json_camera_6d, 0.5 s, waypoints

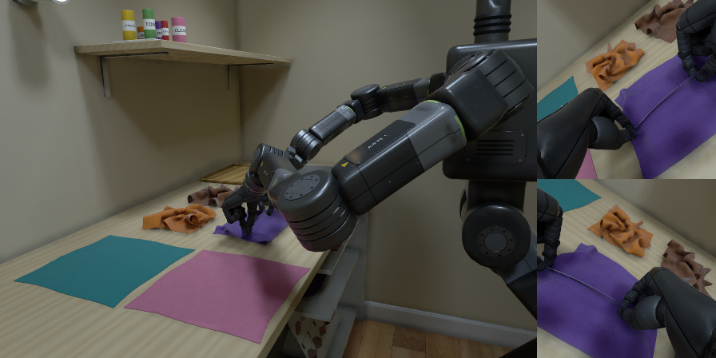R -3 93 1147, -3 100 3, -95 -4 31, 0, tips 15 42 124, 16 56 125, 6 45 63, -10 43 56, -22 42 51. L -58 125 1011, 9 93 36, 84 12 -53, 0, tips 15 -40 125, 16 -53 126, 7 -45 63, -10 -43 56, -22 -42 51. Base. Camera 1191, -2 -97 -24
{"right": {"position": [-0.003, 0.093, 1.147], "rotation": [-0.314, 0.022, -0.949, -0.949, -0.041, 0.313], "gripper": 0.000, "thumb": [0.015, 0.042, 0.124], "index": [0.016, 0.056, 0.125], "middle": [0.006, 0.045, 0.063], "ring": [-0.010, 0.043, 0.056], "little": [-0.022, 0.042, 0.051]}, "left": {"position": [-0.058, 0.125, 1.011], "rotation": [0.532, -0.350, 0.771, 0.841, 0.116, -0.528], "gripper": 0.000, "thumb": [0.015, -0.040, 0.125], "index": [0.016, -0.053, 0.126], "middle": [0.007, -0.045, 0.063], "ring": [-0.010, -0.043, 0.056], "little": [-0.022, -0.042, 0.051]}, "base": [0.000, 0.000, 0.000]}

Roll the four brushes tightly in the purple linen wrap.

{"right": {"position": [0.004, 0.102, 1.147], "rotation": [-0.318, 0.025, -0.948, -0.944, -0.096, 0.315], "gripper": 0.000, "thumb": [0.017, 0.063, 0.115], "index": [0.019, 0.038, 0.117], "middle": [0.006, 0.045, 0.063], "ring": [-0.011, 0.043, 0.056], "little": [-0.022, 0.042, 0.050]}, "left": {"position": [-0.050, 0.137, 1.010], "rotation": [0.535, -0.343, 0.772, 0.843, 0.160, -0.513], "gripper": 0.000, "thumb": [0.017, -0.064, 0.115], "index": [0.021, -0.030, 0.116], "middle": [0.007, -0.045, 0.063], "ring": [-0.010, -0.043, 0.056], "little": [-0.021, -0.042, 0.051]}, "base": [0.000, 0.000, 0.000]}
